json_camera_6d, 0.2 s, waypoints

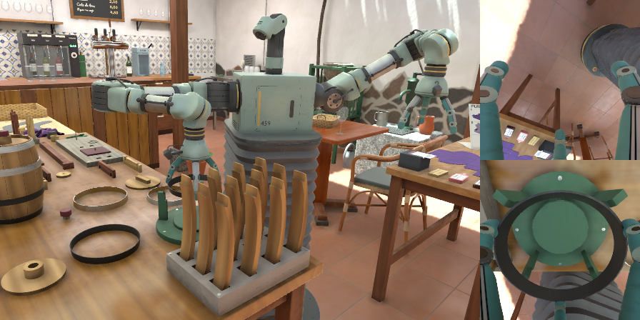R -138 78 1102, -3 95 30, -18 -30 94, 142, tips 0 -87 143, 77 45 142, -78 45 142. L 580 -111 1130, -3 95 30, -98 3 -19, 142, tips 0 82 147, 71 -41 147, -71 -41 147. Base. Camera 545, 3 -95 -30
{"right": {"position": [-0.138, 0.078, 1.102], "rotation": [-0.983, 0.025, -0.183, -0.182, -0.298, 0.937], "gripper": 0.142, "thumb": [0.000, -0.087, 0.143], "index": [0.077, 0.045, 0.142], "middle": [-0.078, 0.045, 0.142]}, "left": {"position": [0.580, -0.111, 1.130], "rotation": [0.193, 0.298, -0.935, -0.981, 0.027, -0.194], "gripper": 0.142, "thumb": [0.000, 0.082, 0.147], "index": [0.071, -0.041, 0.147], "middle": [-0.071, -0.041, 0.147]}, "base": [0.000, 0.000, 0.000]}

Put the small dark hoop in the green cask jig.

{"right": {"position": [-0.138, 0.078, 1.102], "rotation": [-0.983, 0.027, -0.184, -0.183, -0.298, 0.937], "gripper": 0.142, "thumb": [0.000, -0.069, 0.149], "index": [0.053, 0.031, 0.151], "middle": [-0.054, 0.031, 0.151]}, "left": {"position": [0.580, -0.110, 1.130], "rotation": [0.193, 0.297, -0.935, -0.981, 0.027, -0.194], "gripper": 0.142, "thumb": [0.000, 0.082, 0.147], "index": [0.071, -0.041, 0.147], "middle": [-0.071, -0.041, 0.147]}, "base": [0.000, 0.000, 0.000]}
